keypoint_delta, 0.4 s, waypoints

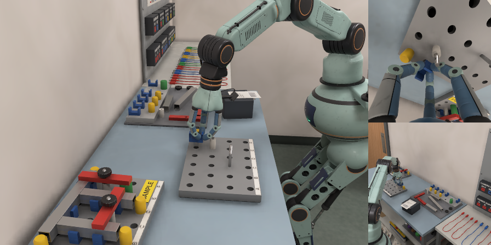R 52 449 912, -12 99 2, -4 2 -100, 13, tips 0 -21 146, 9 5 147, -10 6 146. Base. Camera 1370, 0 41 91, 100 0 0

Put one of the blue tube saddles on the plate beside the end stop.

R499510504501501483503499509t500505498i492496495m509496496 B499500500
